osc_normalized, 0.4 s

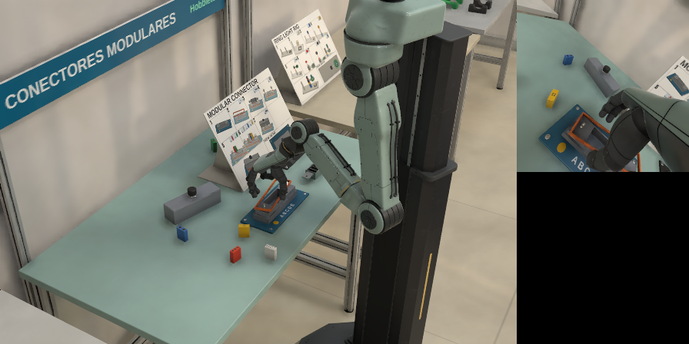R 174 -308 81, -3 8 -100, 54 -84 -8, 71, tips 19 11 149, 31 101 150, 8 101 150, -13 49 80. Base. Camera 1215 1142 1335, -47 -69 -55, -82 57 -1

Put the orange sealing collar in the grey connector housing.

[-0.005, 0.007, -0.088, 0.019, 0.004, 0.000, -0.24, 0.000, 0.000, 0.000, 0.000, 0.000, 0.000, 0.000, 0.000, 0.000, 0.000, 0.000, 0.000, 0.000, 0.000, 0.000]
